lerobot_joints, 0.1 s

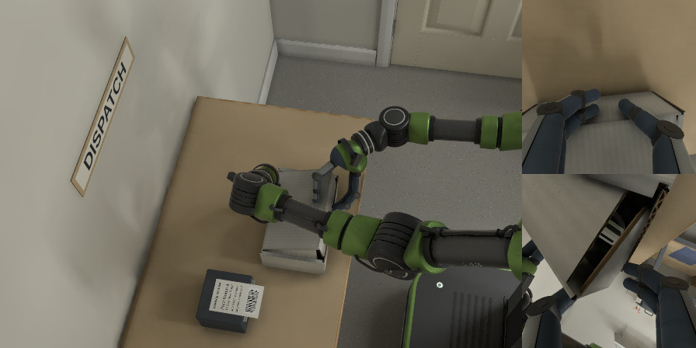R joints -1 -13 97 96 -39 125, 496 -30 982, 30 82 -48, -84 -1 -54, 40, tips 0 -30 146, 12 27 147, -12 26 147. L joints -16 37 48 44 -79 89, 650 -26 933, 5 -7 -100, -16 -98 7, 24, tips 0 21 145, 12 -20 147, -12 -20 147. Torso joints 759. Base. Camera 371 653 2437, 18 -44 -88, -97 -21 -9
{"right_j1.pos": -1.1, "right_j2.pos": -13.1, "right_j3.pos": 96.9, "right_j4.pos": 95.8, "right_j5.pos": -38.7, "right_j6.pos": 125.3, "right_grip.pos": 31, "right_thumb_x.pos": 0.0, "right_thumb_y.pos": -30.1, "right_thumb_z.pos": 145.8, "right_index_x.pos": 11.5, "right_index_y.pos": 26.9, "right_index_z.pos": 146.6, "right_middle_x.pos": -11.5, "right_middle_y.pos": 26.2, "right_middle_z.pos": 146.6, "left_j1.pos": -15.8, "left_j2.pos": 36.7, "left_j3.pos": 47.7, "left_j4.pos": 44.1, "left_j5.pos": -78.9, "left_j6.pos": 88.6, "left_grip.pos": 19, "left_thumb_x.pos": 0.0, "left_thumb_y.pos": 21.4, "left_thumb_z.pos": 145.5, "left_index_x.pos": 11.5, "left_index_y.pos": -20.0, "left_index_z.pos": 146.7, "left_middle_x.pos": -11.5, "left_middle_y.pos": -20.1, "left_middle_z.pos": 146.7, "t1.pos": 759.1, "forward.pos": 0.0, "left.pos": 0.0, "turn_left.pos": 0.0}

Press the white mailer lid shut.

{"right_j1.pos": 0.0, "right_j2.pos": -14.2, "right_j3.pos": 97.9, "right_j4.pos": 87.8, "right_j5.pos": -39.6, "right_j6.pos": 135.2, "right_grip.pos": 40, "right_thumb_x.pos": 0.0, "right_thumb_y.pos": -35.4, "right_thumb_z.pos": 145.8, "right_index_x.pos": 11.5, "right_index_y.pos": 32.7, "right_index_z.pos": 146.3, "right_middle_x.pos": -11.5, "right_middle_y.pos": 33.2, "right_middle_z.pos": 146.5, "left_j1.pos": -15.8, "left_j2.pos": 36.7, "left_j3.pos": 48.0, "left_j4.pos": 44.0, "left_j5.pos": -79.1, "left_j6.pos": 88.9, "left_grip.pos": 19, "left_thumb_x.pos": 0.0, "left_thumb_y.pos": 21.5, "left_thumb_z.pos": 145.4, "left_index_x.pos": 11.5, "left_index_y.pos": -19.3, "left_index_z.pos": 146.6, "left_middle_x.pos": -11.5, "left_middle_y.pos": -19.2, "left_middle_z.pos": 146.7, "t1.pos": 758.9, "forward.pos": -0.2, "left.pos": -0.1, "turn_left.pos": 0.0}
